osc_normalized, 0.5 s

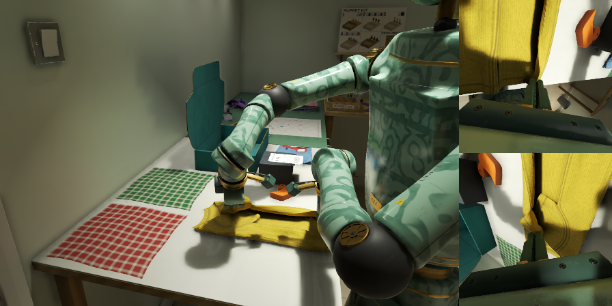R 493 -81 840, -2 -55 -84, -4 84 -55, 3. L 253 -59 818, -15 -50 -86, -21 -83 52, 3. Base. Camera 505 646 1266, 0 -93 -37, -100 0 0

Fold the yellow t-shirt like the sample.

[0.022, 0.083, -0.157, -0.152, 0.068, 0.248, 0.95, 0.013, 0.025, -0.060, -0.158, 0.044, 0.003, 0.95, 0.000, 0.000, 0.000]
